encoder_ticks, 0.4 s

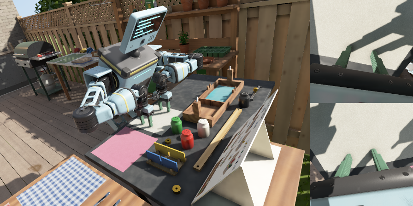R joints 117 55 -89 143 84 -91 -2, 334 -202 814, 1 0 -100, 100 0 1, 50. L joints 121 8 -92 118 87 -89 20, 338 -28 813, 0 0 -100, -100 -1 0, 50. Torso joints 311. Base. Camera 1026 -831 1425, -61 64 -47, 77 61 -17
3377,2675,1041,3679,3007,1016,2027,50,3422,2143,999,3389,3034,1035,2274,50,311,0,0,2048

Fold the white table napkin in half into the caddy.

3372,2675,1038,3677,3000,1018,2026,44,3419,2143,996,3387,3030,1037,2273,44,311,0,0,2048
